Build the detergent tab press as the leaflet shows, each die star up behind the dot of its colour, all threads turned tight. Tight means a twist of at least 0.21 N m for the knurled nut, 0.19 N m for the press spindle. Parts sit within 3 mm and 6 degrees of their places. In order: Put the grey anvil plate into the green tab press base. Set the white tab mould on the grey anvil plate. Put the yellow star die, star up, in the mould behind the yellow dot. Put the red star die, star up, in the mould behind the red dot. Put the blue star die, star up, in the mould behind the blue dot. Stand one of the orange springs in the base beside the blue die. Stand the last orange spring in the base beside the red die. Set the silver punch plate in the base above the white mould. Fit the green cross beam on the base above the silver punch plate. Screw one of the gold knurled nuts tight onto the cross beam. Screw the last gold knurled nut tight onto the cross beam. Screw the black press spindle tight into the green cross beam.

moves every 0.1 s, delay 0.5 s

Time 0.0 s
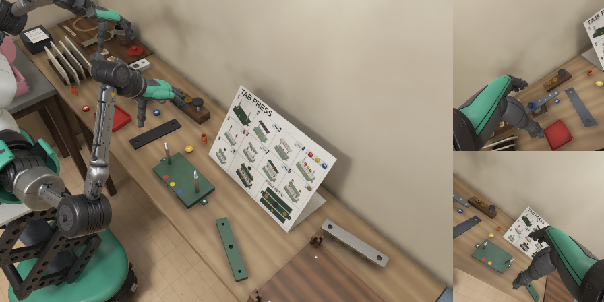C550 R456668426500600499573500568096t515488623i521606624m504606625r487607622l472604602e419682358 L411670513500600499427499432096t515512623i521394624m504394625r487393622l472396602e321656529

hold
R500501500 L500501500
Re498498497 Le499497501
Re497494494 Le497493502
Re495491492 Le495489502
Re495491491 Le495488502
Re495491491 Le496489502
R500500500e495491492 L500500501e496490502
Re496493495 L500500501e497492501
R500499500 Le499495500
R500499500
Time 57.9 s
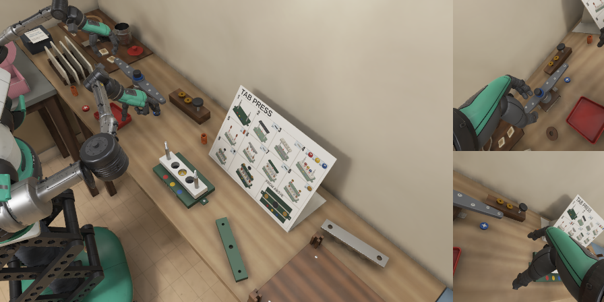C550 R422728487500600499593500536096t515488623i524603625m506606625r490540567l479539559e424676395 L388702545500600500408500460037t515480624i524427626m507427626r490460566l478461560e289689529

R500508500t500502501i501500500m500498500
R500517500t500507501i500494500m500493500
R500525500t500511501i500490500m500488500e501509501
R500529500t500513500i500491499m500488500e501510501
R500525500501501500500t500512500i500491499m500488500e501510501
R499518500t500513500i500489500m500488500
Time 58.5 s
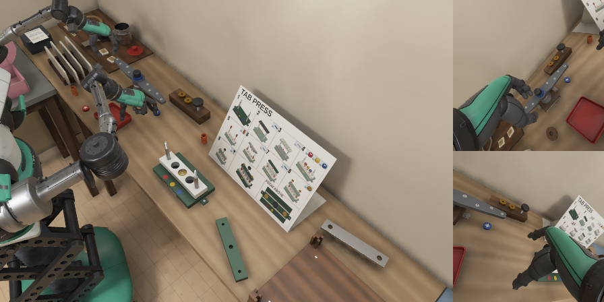C550 R421729487500600500593500537096t515488623i524602625m506606625r490540567l479539559e424677396 L388702545500600500408500460037t515480624i524427626m507427626r490460566l478461560e289689529

R500509500t500514500i500487500m500488500
Rt500506500i500494500m500489500
Rt500504500i500495500m500495500
Rt500503500m500497500
Rt500505500i500497500r500501499
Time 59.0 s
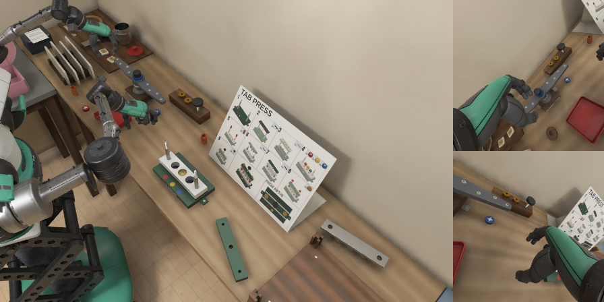C550 R421742487500600500593500536065t515507624i524586625m506587625r490540567l479539559e425682397 L388702545500600500408500460037t515480624i524427626m507427626r490460566l478461560e289689529

Rt500501500i500499500
Rt500502500i500498500m500498500 B500500503
Rt500499500i500500501m501500500 B500502512
Ri500501500 B500504526
Ri500501500m500501500 B500506539
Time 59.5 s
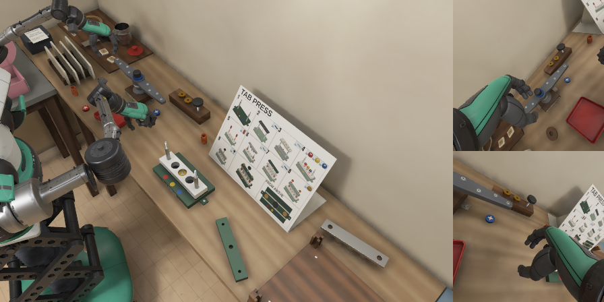C550 R421743487500600501593500536046t515516624i524577625m506577625r490540566l479539559e425682397 L388702545500600500408500460037t515480624i524427626m507427626r490460566l478461560e289689529

B500508551
B499509560
B499510568
B499511573
B500511575
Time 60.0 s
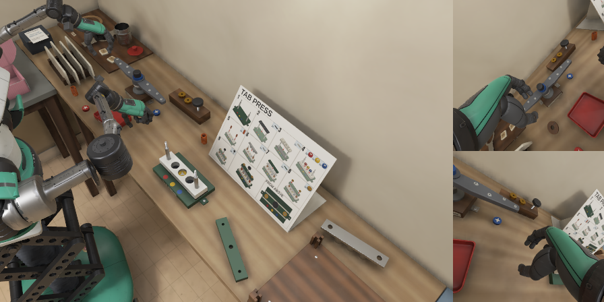C550 R415743495500600501591500542046t515517624i524577626m507577625r490540566l479539559e425682405 L378702550500600500411500453037t515480624i524427626m507427626r490460566l478461560e280689528

B500511575
B499511572
B499510567
B499509559
B500507549
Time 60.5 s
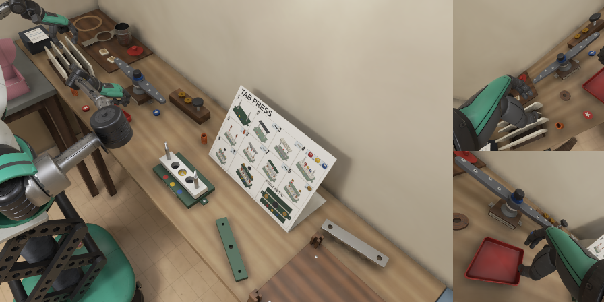C550 R387743518500600500577500564046t515516624i524577626m506577625r490540566l479539559e419682434 L337702562500600500426500433037t515480624i524427626m507427626r490460566l478461560e248689516

B500505537
B500503524
B500502511
hold
hold
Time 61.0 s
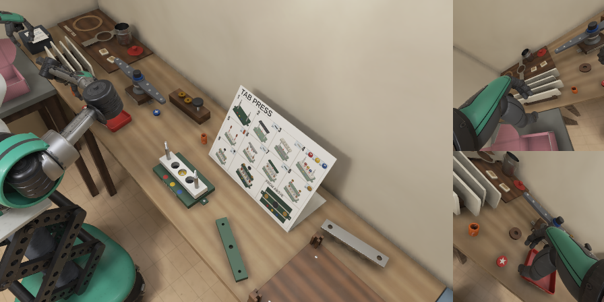C550 R356743533500600500560500580046t515516624i524577626m506577625r490540566l479539559e407682458 L297702564500600500444500417037t515480624i524427626m507427626r490460566l478461560e222689498

R501513500
R502526500
R502530500
R502526500
R502515500
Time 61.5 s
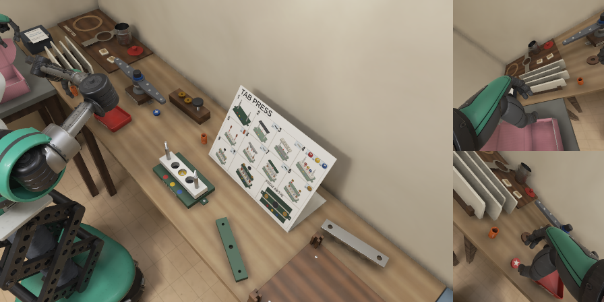C550 R350743535500600500556500583046t515516624i524577626m506577625r490540566l479539559e405682463 L290702564500600500448500415037t515480624i524427626m507427626r490460566l478461560e218689494

hold
R500500500
hold
hold
hold
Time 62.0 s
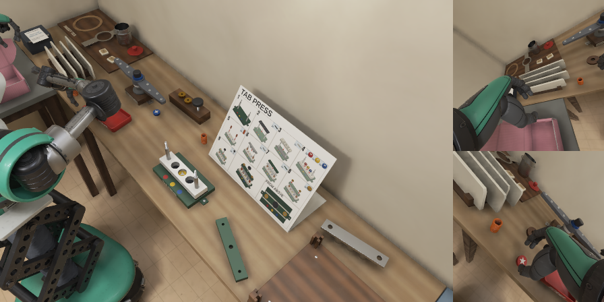C550 R351755535500600500556500583046t515516624i524577626m506577625r490540566l479539559e405689463 L290702564500600500448500415037t515480624i524427626m507427626r490460566l478461560e218689494

R503505494
R506510489499499499500e507500497
R505514491e504501498
R502514497
R500512499
R500509499
R500504500
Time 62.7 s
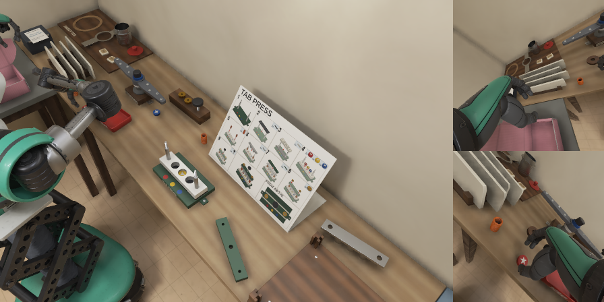C550 R352757534500600500556500583046t515516624i524577626m506577625r490540566l479539559e406689463 L290702564500600500448500415037t515480624i524427626m507427626r490460566l478461560e218689495

R500503500t500501500
hold
hold
R500500500
R500498500t500503500i500497500m500497500
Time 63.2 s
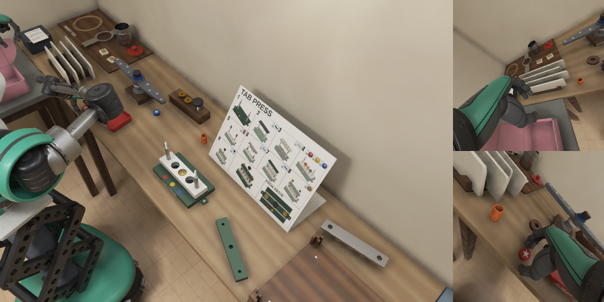C550 R353762532501600500555500583046t515516624i524577626m506577625r490540566l479539559e406691462 L290702564500600500448500415037t515480624i524427626m507427626r490460566l478461560e218689494

R500497500t500505500i500495500m500495500
Rt500505500i500495500m500495500
Rt500504500i500495500m500495500
Rt500504500i500494500m500495500
Rt500504500i500494500m500495500
R500500500t500504500i500494500m500495500
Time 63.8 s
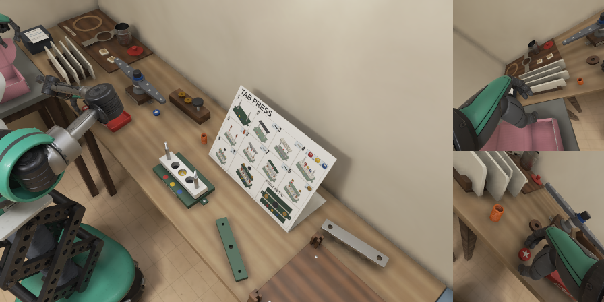C550 R353762532500600499555500583041t515519624i524574626m506574625r490540566l479539559e406691462 L290702564500600500448500415037t515480624i524427626m507427626r490460566l478461560e218689494

Rt500504500i500494500m500495500
Rt500499500i500499500m500495500
Rm500495500
Rm500495500
Rt500504499i500497499m500499499
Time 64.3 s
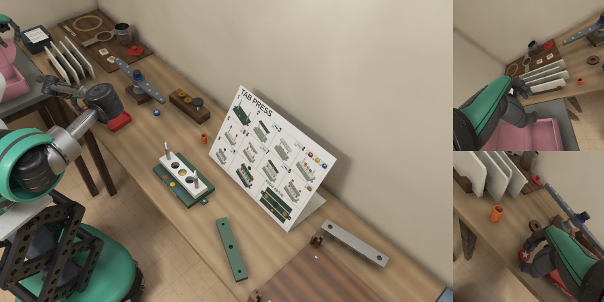C550 R353762532500600499555500583027t515524624i524566626m506567625r490540566l479539559e406691462 L290702564500600500448500415037t515480624i524427626m507427626r490460566l478461560e218689494

Rt500510499i500495499m500499499r500500499l500501499
Rt500511498i499494499m500498499r500500497l501500497
Rt501511498m500496499l501500497
Ri499494498m500495498r500500497l501500497
Rr500500497l500500497
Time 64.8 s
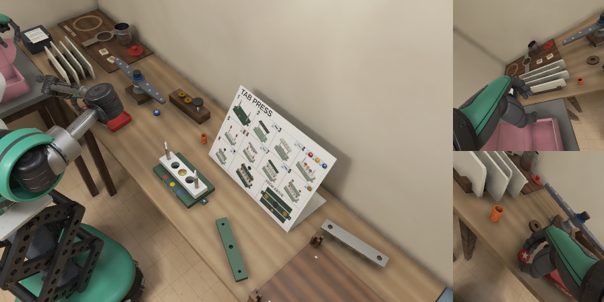C550 R353762532500600499555500583025t515523624i524565626m506561626r490540566l479539559e406691462 L290702564500600500448500415037t515480624i524427626m507427626r490460566l478461560e218689494

hold
Rr500500497l500500498
R501498499
R504488497500501500500r500501497l500501498
R508476494500502500500
R518467487500504500500e519481489
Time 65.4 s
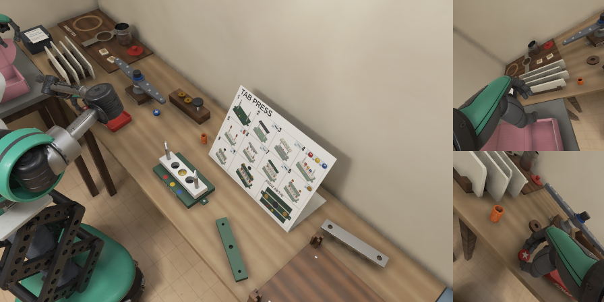C550 R353762532500600499555500583023t515525624i524564625m506561625r490540561l479539554e406691462 L290702564500600500448500415037t515480624i524427626m507427626r490460566l478461560e218689494

R527464481500506500500r499501499l500501499e526478483
R533463478500507500500e529479479
R534463476500508500500t502513497i499493498r500501499l500501499e529480476
R534464476499508500500t502514497i499492498m500494498r500501499e526481475
R533464476499507500500t502515496
